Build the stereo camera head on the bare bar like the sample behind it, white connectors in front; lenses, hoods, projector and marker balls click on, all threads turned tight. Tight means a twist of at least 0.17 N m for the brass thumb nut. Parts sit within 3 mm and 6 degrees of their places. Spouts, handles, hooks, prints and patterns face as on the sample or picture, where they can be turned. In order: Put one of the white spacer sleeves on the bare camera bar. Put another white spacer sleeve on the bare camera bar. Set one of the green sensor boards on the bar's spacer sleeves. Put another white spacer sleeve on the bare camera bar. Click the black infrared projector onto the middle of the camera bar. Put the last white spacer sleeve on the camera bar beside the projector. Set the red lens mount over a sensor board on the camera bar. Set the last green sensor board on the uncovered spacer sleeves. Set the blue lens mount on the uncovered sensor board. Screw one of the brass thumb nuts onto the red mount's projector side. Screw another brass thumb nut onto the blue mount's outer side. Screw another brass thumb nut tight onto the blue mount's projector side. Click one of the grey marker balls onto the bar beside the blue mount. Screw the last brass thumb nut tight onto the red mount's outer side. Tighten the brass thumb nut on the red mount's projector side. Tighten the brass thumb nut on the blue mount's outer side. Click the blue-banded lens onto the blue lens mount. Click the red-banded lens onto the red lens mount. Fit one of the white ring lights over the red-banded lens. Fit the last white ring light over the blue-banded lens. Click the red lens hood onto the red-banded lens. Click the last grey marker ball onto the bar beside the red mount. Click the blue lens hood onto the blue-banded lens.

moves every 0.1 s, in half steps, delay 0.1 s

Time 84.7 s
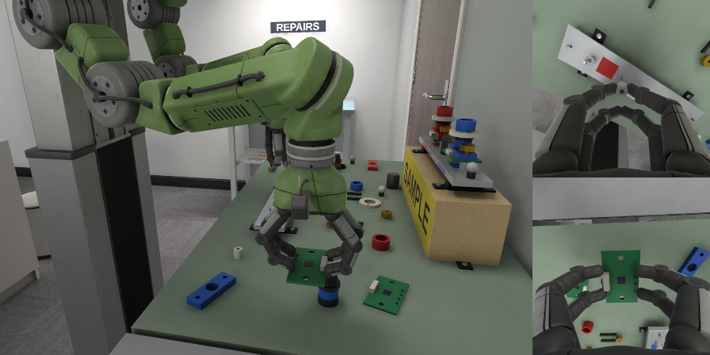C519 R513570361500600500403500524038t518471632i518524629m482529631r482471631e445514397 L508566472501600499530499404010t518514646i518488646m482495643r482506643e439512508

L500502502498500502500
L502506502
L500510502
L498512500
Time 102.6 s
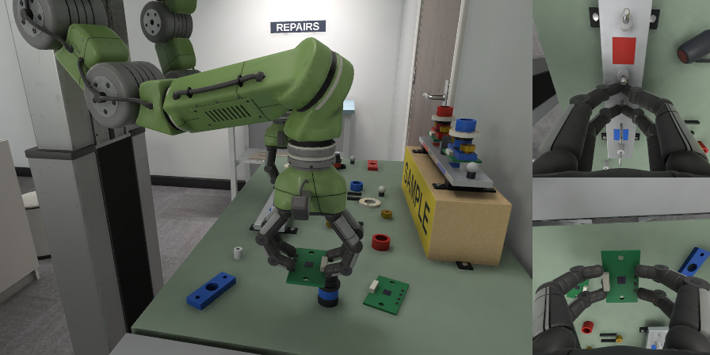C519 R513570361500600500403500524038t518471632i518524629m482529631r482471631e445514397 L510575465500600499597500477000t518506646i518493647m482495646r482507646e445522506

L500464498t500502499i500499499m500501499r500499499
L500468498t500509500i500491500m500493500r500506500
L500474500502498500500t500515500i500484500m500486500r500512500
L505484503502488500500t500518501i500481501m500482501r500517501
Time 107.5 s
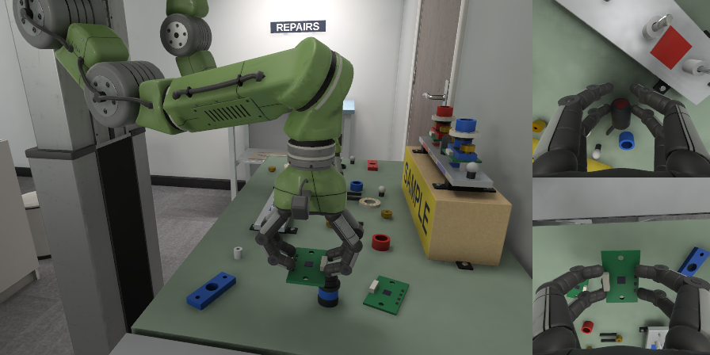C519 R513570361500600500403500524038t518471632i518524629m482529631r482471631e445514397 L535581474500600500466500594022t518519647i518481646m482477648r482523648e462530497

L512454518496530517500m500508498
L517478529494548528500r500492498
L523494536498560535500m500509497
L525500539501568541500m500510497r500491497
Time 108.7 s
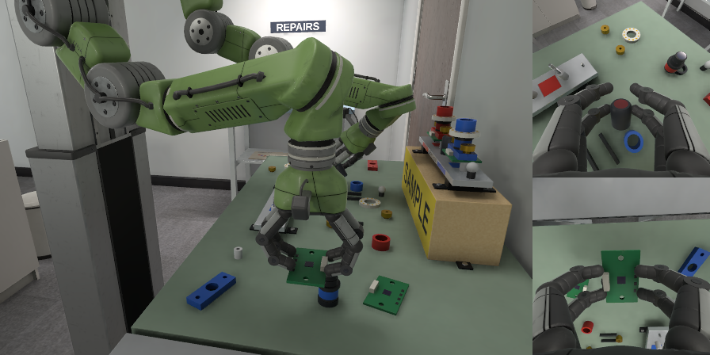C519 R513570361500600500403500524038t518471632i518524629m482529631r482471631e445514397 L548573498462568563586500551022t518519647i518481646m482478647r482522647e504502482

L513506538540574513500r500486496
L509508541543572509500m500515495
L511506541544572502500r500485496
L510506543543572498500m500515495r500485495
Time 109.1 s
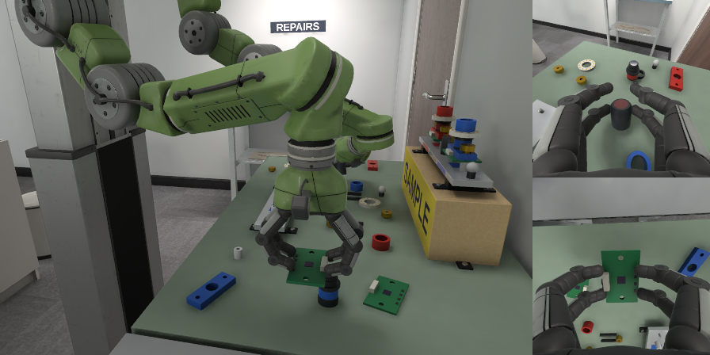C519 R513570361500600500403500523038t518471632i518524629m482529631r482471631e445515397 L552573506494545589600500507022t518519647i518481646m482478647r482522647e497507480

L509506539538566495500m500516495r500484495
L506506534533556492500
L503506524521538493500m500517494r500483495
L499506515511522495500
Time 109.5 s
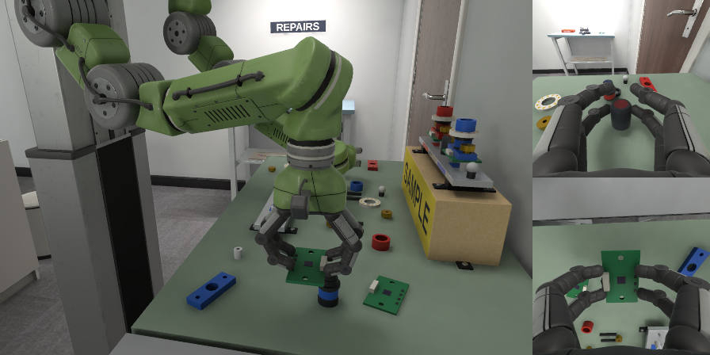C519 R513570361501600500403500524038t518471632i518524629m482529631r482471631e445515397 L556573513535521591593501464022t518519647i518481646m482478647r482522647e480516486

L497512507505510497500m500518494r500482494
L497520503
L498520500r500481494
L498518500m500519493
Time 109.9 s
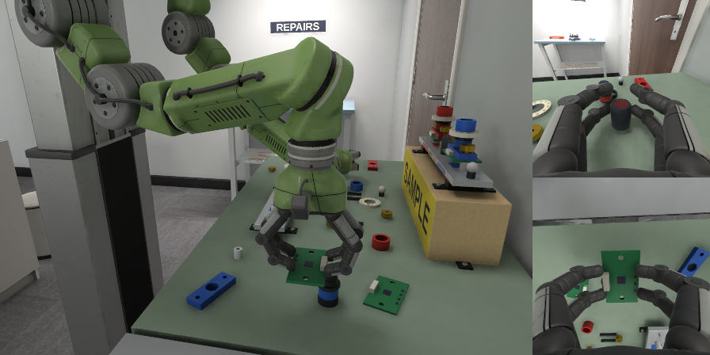C519 R513570361500600500403500524038t518471632i518524629m482529631r482471631e445515397 L556577514541517590591500458022t518519647i518481646m482478647r482522647e478518487

L496514501r500480494
L496512501m500520493r500480493
hold
Lm500521493r500479493
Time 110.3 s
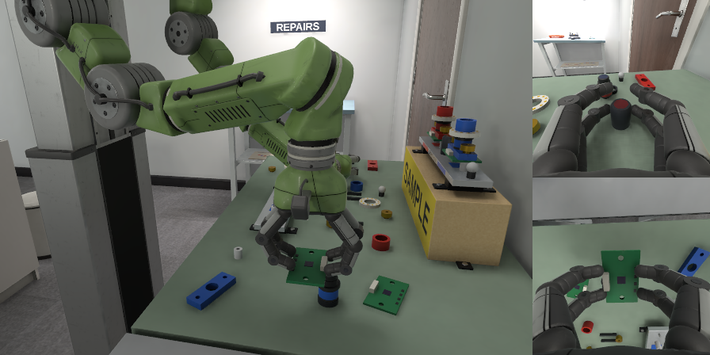C519 R513570361500600500403500524038t518471632i518524629m482529631r482471631e445515397 L556579514541517590591500458022t518519647i518481646m482478647r482522647e479519486

Lm500521492
L498500502m500522492r500479492
Lr500478492
hold
Lt500506500i500494500m500517493r500484493
L498500502500502500500t500512500i500488500m500511494r500490494
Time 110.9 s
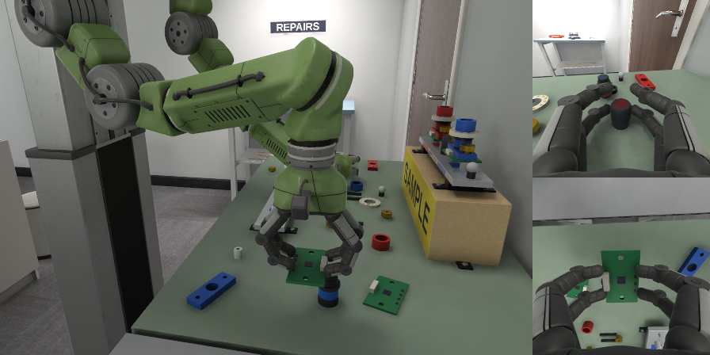C519 R513570361500600500403500524038t518471632i518524629m482529631r482471631e445515397 L556579514541517590591500458023t518519647i518481647m482478647r482522647e479519486

Lt500512500i500488500m500507495r500494495
Lm500505496r500495496
L498498500500498498500m500503497r500497498
Lm500502498r500498499
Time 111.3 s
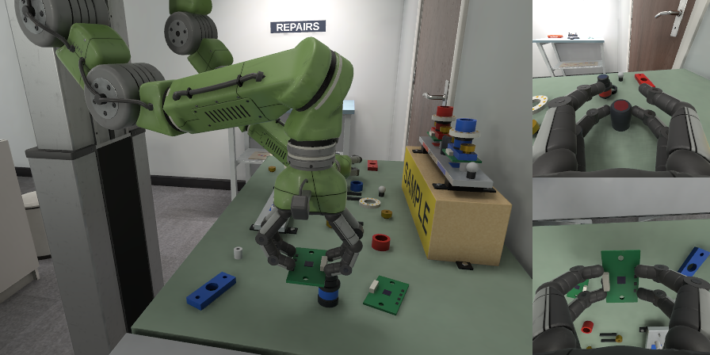C519 R513570361500600500403500524038t518471632i518524629m482529631r482471631e445515397 L556579514541517589591500458048t518532647i518468647m482477644r482523644e479519487

L498490500m500500499r500500499
L498474500m500498500r500502500
L498458500498500500500m500497501r500503501
L498450500m500496502r500504502
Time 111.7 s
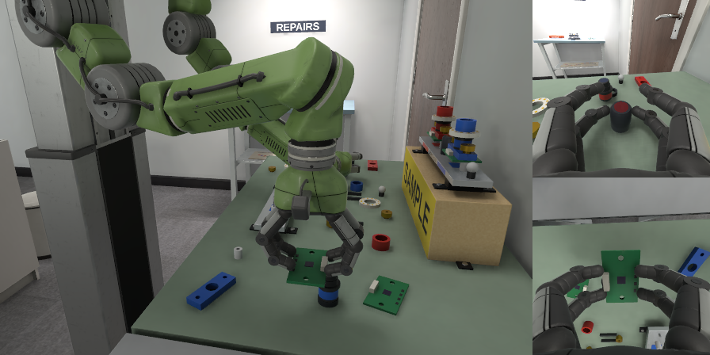C519 R513570361500600500403500524038t518471632i518524629m482529631r482471631e445515397 L556576514541517589591500458049t518533647i518468647m482476644r482525644e477518487

L498458500493500504500t500498500i500502500m500495502r500504502
L498476500483500508500m500496502r500504502
L498490498472500512500
L498494498459500519500
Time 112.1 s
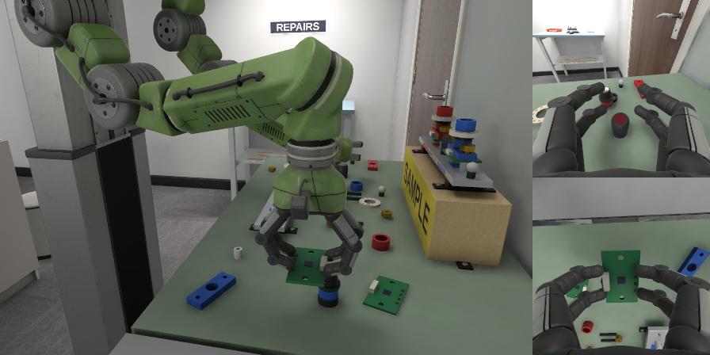C519 R513570361500600500403500524038t518471632i518524629m482529631r482471631e445515397 L556569514540527587591500458046t518531647i518469647m482471646r482529646e472516491

L498494498450500524500
L497494497448500524500
L497494497446500525500
L497494497446500525500
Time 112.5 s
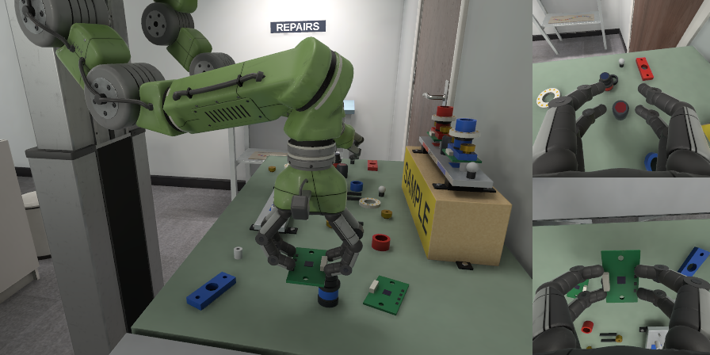C519 R513570361500600500403500524038t518471632i518524629m482529631r482471631e445515397 L555569512531567568591500458045t518531647i518469647m482470646r482530647e465510496

L498494498446498525500
L498496498444498525500
L498496498444500525500
L498496498446500525500
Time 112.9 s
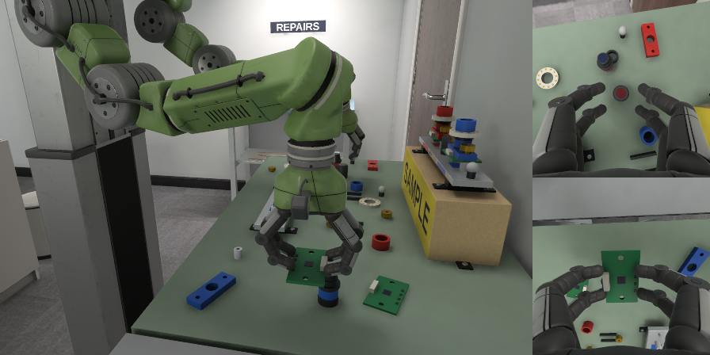C519 R513570361500600500403500524038t518471632i518524629m482529631r482471631e445515397 L555569511516592535591500458045t518531647i518469647m482470646r482530647e468506497

L498502498450500522500
L498510498455500520500
L498518498467500516500
L498524500481500508500
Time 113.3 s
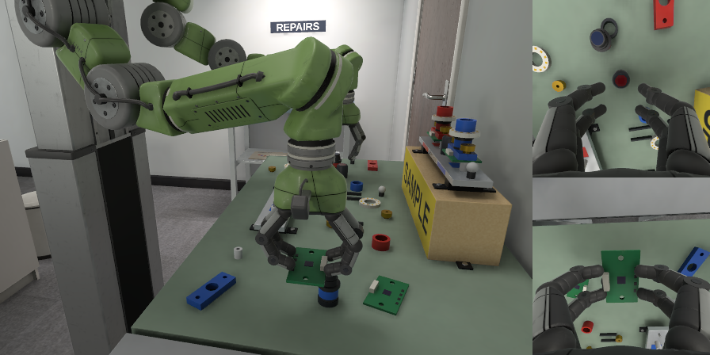C519 R513570361500600500403500524038t518471632i518524629m482529631r482471631e445515397 L554571510502600504591500458045t518531647i518469647m482470646r482530647e477503500

L496522501491500504500
hold
L498500500
hold
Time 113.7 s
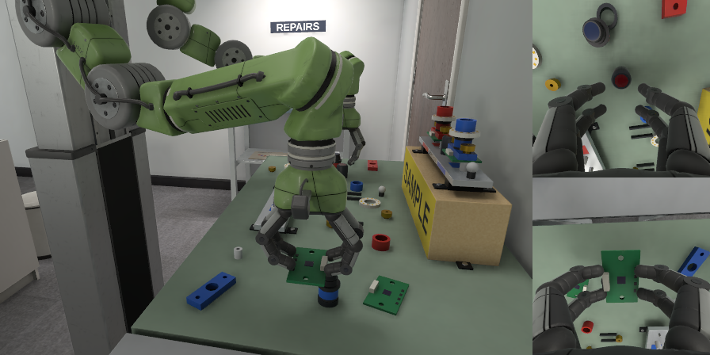C519 R513570361500600500403500524038t518471632i518524629m482529631r482471631e445515397 L554574510500600500591500458045t518531647i518469647m482470646r482530647e478504501

hold
L498500500
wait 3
L498502500
L498506502
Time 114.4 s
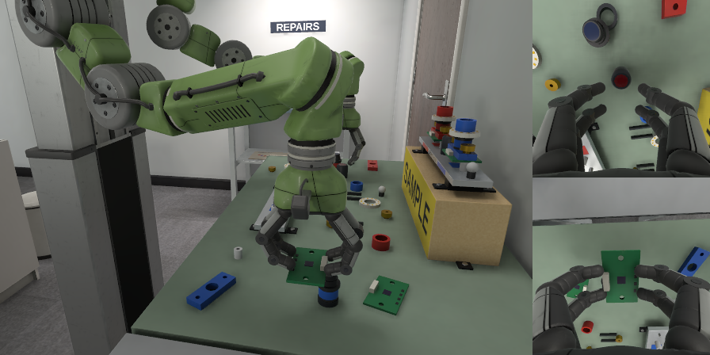C519 R513570361500600500403500524038t518471632i518524629m482529631r482471631e445515397 L554574510500600500591500458045t518531647i518469647m482470646r482530647e478504501

L499516504
Re502502500 L501526506e506496501
L501530506e506498501
L498530502t500497500i500503500m500503500r500497500e502504502
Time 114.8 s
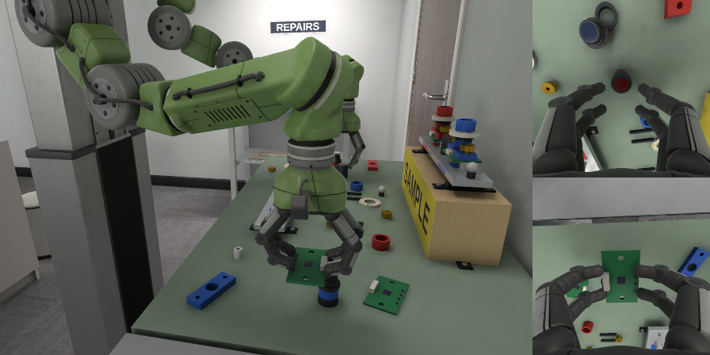C519 R513570362500600500403500524038t518471632i518524629m482529631r482471631e445515397 L555579510499600500591500458045t518531647i518469647m482470646r482530647e479504501

L498520500t500491500i500508500m500508500r500491500
L498510500t500498500i500502500m500502500r500497500
Lt500494498i500509498m500509498r500490498
Lt500496500i500504500m500504500r500496500
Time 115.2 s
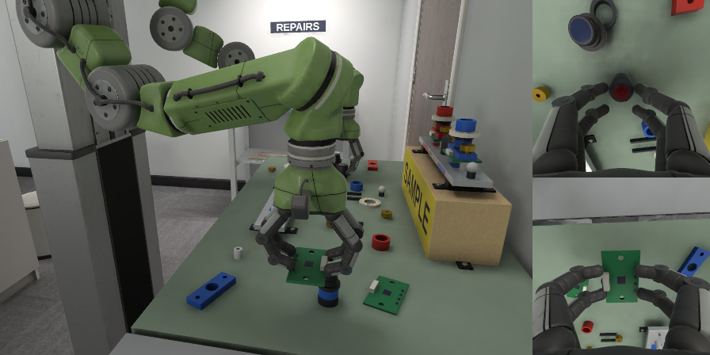C519 R513570361500600500403500524038t518471632i518524629m482529631r482471631e445515397 L555583511499600500591500458035t518526647i518474647m482475646r482525647e480505501

Li500504500r500496500
Re502492500 Lt500500501i500501500e500502500
Lt500495498i500510497m500507498r500492497
Lt500490496i500517494m500515495r500485494
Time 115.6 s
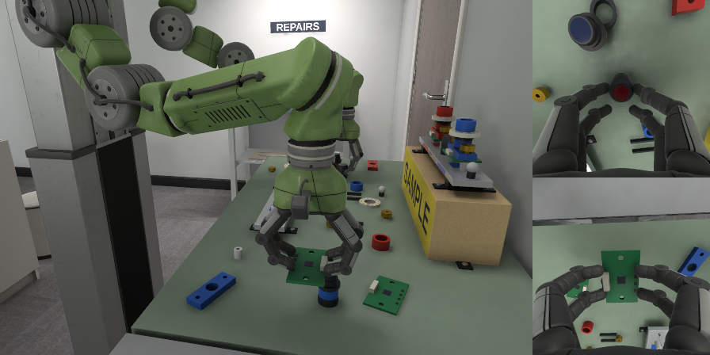C519 R513570361500600500403500524038t518471632i518524629m482529631r482471631e445514397 L555583511500600500591500458031t518523647i518476647m482479646r482520646e480505501

L498500500t500487495i500520493m500517493r500483493
Lm500511495
L498496500t500485495i500521493m500507498r500493498
L498486500
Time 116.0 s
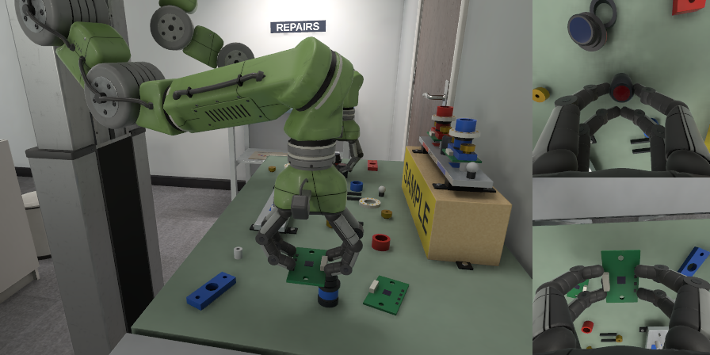C519 R513570361500600500403500524038t518471632i518524629m482529631r482471631e445514397 L555583511500600500591500458028t518522646i518478646m482493641r482505641e480505501

L498472498
L500452490t500487496i500520494m500504499r500496499
L505438476500498498500t500488496i500518494m500502499r500498499
L507452451500494500500t500490497i500516495m500501500r500499500
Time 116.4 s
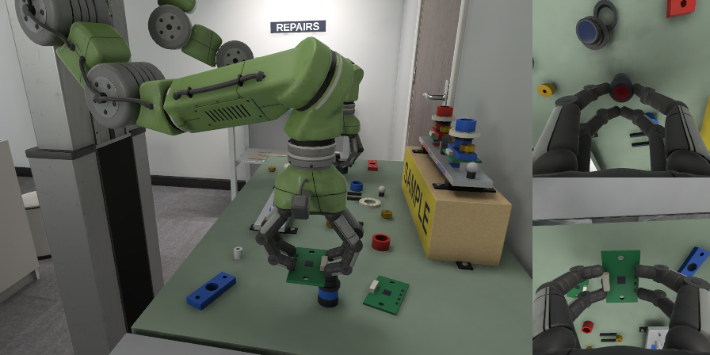C519 R513570362500600500403500524038t518471632i518524629m482529631r482471631e445514397 L555575509500600500591500459028t518522646i518478646m482493642r482505642e478503501

L506476427500490500500t500491497i500513496m500499500r500502501
L496492411500490500500t500492498i500512497m500497501r500503502
L481496406500490500500t500493498i500511497m500497501r500504501
L461498408500488500500i500510497m500497501r500503501
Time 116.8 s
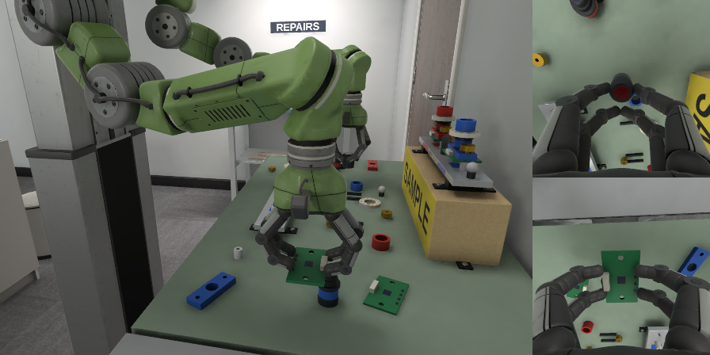C519 R513570361500600500403500524038t518471632i518524629m482529631r482471631e445514397 L555571493501600501594500465028t518522647i518478647m482491643r482508643e477503497

L443500410498488498500t500493498i500509497m500497501r500503501
L425500414498488498500i500510497
L408498418500488498500t500492498i500511497m500501500r500499500
L388498423500488500500t500491497i500512496r500498499
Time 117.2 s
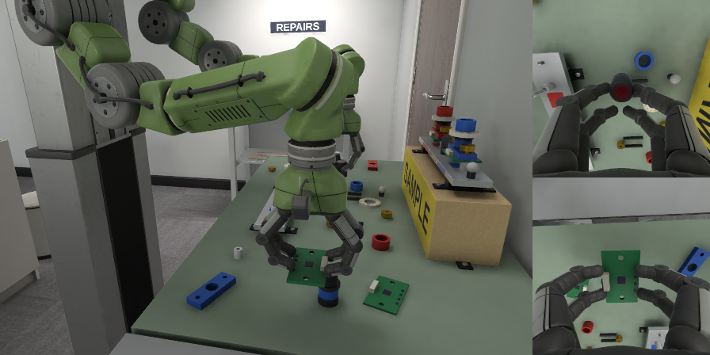C519 R513570361500600500403500524038t518471632i518524629m482529631r482471631e445514397 L545571476501600501596499472029t518523647i518478647m482488644r482511644e469504495

L374500426498488500500m500502499
L375500436498490500500t500492497
Re500498500 L384500450498492502500i500511497m500499500e448520541
L419502469498494502500e468524532
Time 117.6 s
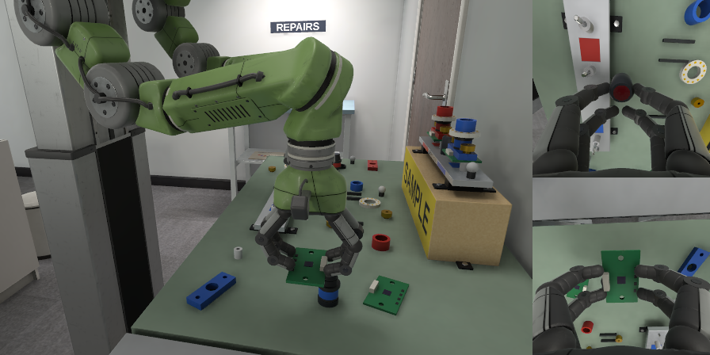C519 R513570361500600500403500524038t518471632i518524629m482529631r482471631e445514397 L520570461503600501598498480028t518522647i518478647m482490643r482509643e453505501

Re500500500 L456502485t500491498i500513496m500501500r500499500e486518518
L483498496t500490497i500515495m500503499r500497499
hold
L498500500t500491497i500514496m500501500r500499500
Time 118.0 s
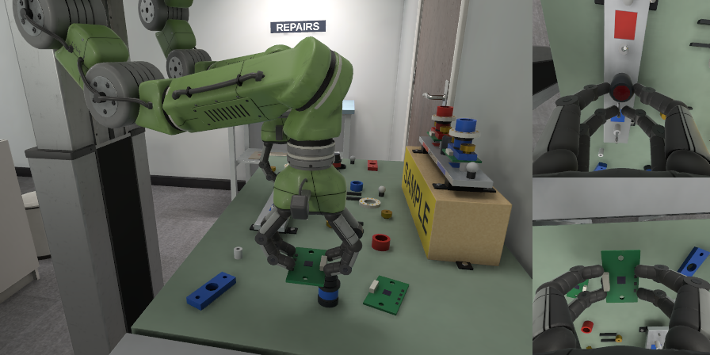C519 R513570361500600500403500524038t518471632i518524629m482529631r482471631e445514397 L509571456502600501599498483028t518522647i518478647m482490643r482508643e449509506

Lt500492498i500512497m500498501r500502501
Lt500494498i500510497m500496501r500504501
Li500509497m500495501r500505501
Lt500495499i500508498m500496502
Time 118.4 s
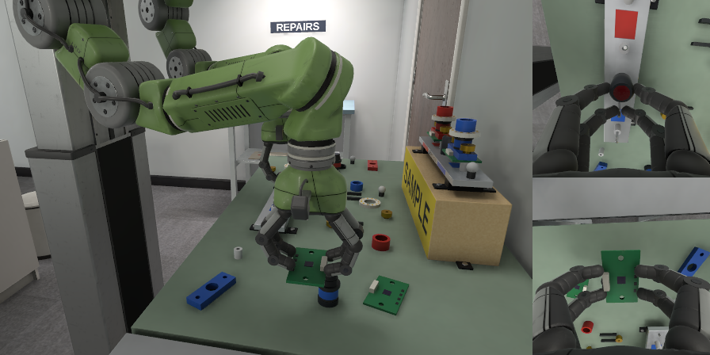C519 R513570361500600500403500524038t518471632i518524629m482529631r482471631e445514397 L508571456502600501599499483029t518523647i518478647m482488644r482510644e449509506

Lt500493498i500510497m500499500r500501500
Lt500490497i500513496m500504499r500496499
Li500514496m500505498
Lt500489497m500505499r500495499
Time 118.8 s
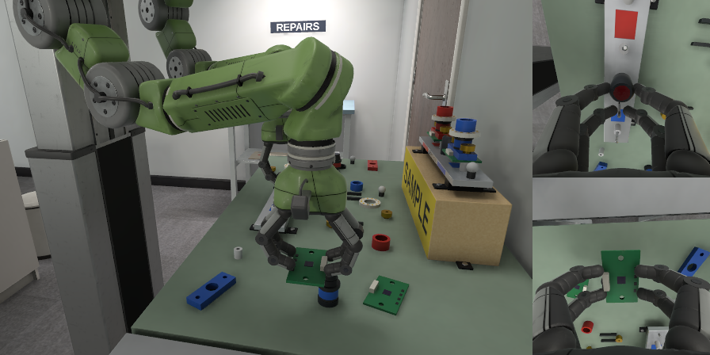C519 R513570361500600500403500524038t518471632i518524629m482529631r482471631e445514397 L509571456502600501599499483028t518522647i518478647m482488644r482510643e449509506

Lt500491497i500513496m500501500r500499500
L498500500t500492498i500511497m500498501r500502501
L498504502t500494498i500509497m500496501r500504501
L498508502t500495499i500507498m500495502r500505502
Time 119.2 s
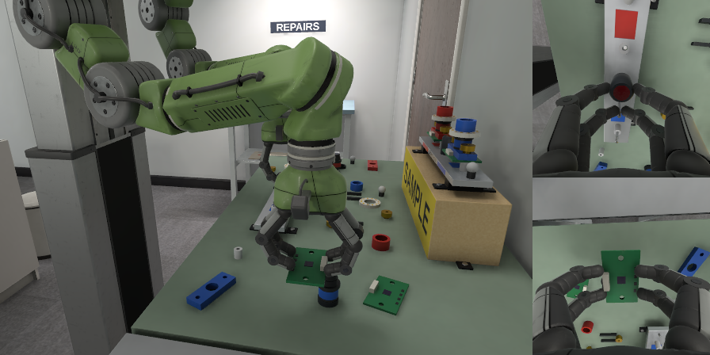C519 R513570361500600500403500524038t518471632i518524629m482529631r482471631e445514397 L509571456502600501599499483028t518522647i518478647m482489644r482509644e449509506

L498512500t500496499i500506499m500495502r500505502
L498512500i500507498
L498510500
Li500506498
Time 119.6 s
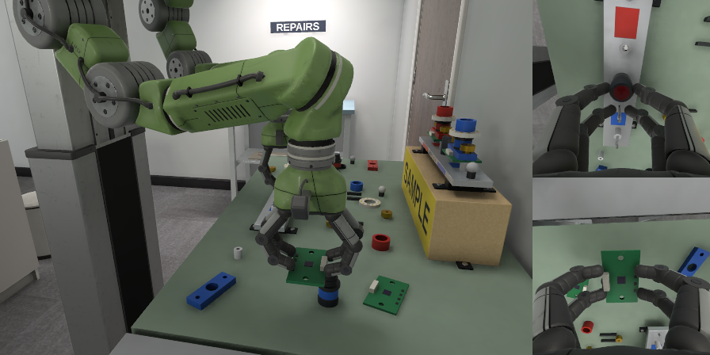C519 R513570361500600500403500524038t518471632i518524629m482529631r482471631e445514397 L508574456501600501599499483029t518523647i518477647m482485646r482513645e449510506

L498502500
hold
Lt500495498i500507498
Lt500496499i500506499
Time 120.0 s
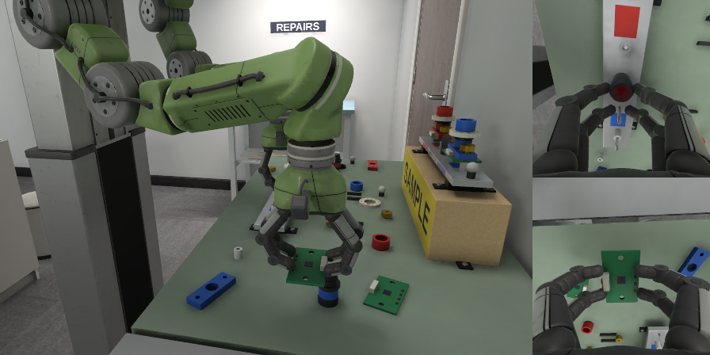C519 R513570361500600500403500524038t518471632i518524629m482529631r482471631e445514397 L508574456502600501599499483029t518523647i518477647m482485646r482514645e449510506

L498502502t500499500i500502500
Lt500501500i500499500
L498502500t500501500i500499500m500498500r500502500
Lt500502500i500498500m500497500r500503500
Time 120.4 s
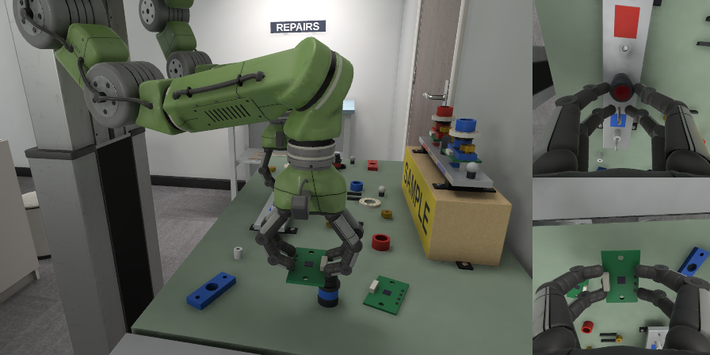C519 R513570361500600500403500524038t518471632i518524629m482529631r482471631e445514397 L508575456502600501599499483032t518524647i518476647m482484646r482514646e449510506

Lt500502500i500497500m500497500r500503500
L498496502t500505499i500494499m500492500r500508500
L498494502t500504500i500496500m500491501r500511501
L498488500t500502500i500498500m500492501
